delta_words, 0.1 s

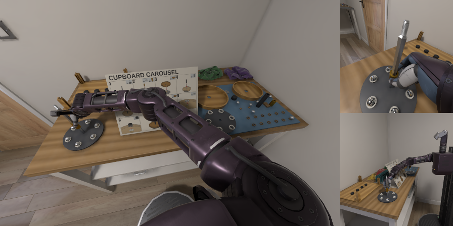R -445 431 314, -41 86 -30, -59 0 80, 8, tips 12 24 104, 13 53 105, 5 38 53, -9 35 47, -18 35 43. Base. Head -26 49. Camera 523, 0 75 66, 100 0 0

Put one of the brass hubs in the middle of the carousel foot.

R down 24 tipaway 0 close 8t502515495i503485495m500500500r500499501l500500500 B500500500
